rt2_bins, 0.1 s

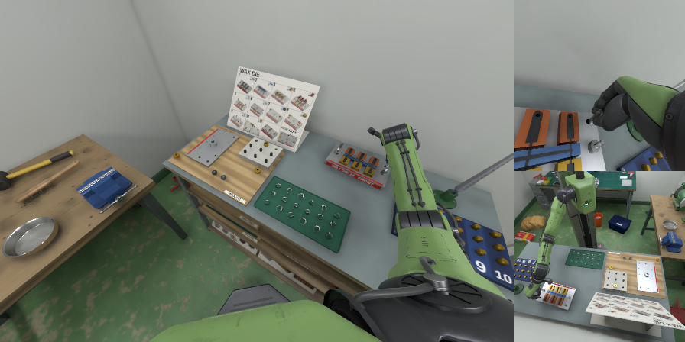R 522 -635 71, 2 -17 -99, 25 -95 17, 1, tips 14 38 124, 24 54 126, 5 54 125, -10 44 55. Base. Camera 126 -12 586, 63 -10 -77, -15 -99 0

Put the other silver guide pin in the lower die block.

0 128 128 127 128 128 128 255 128 128 128 128 128 128 128 128 128 128 128 128 128 128 128
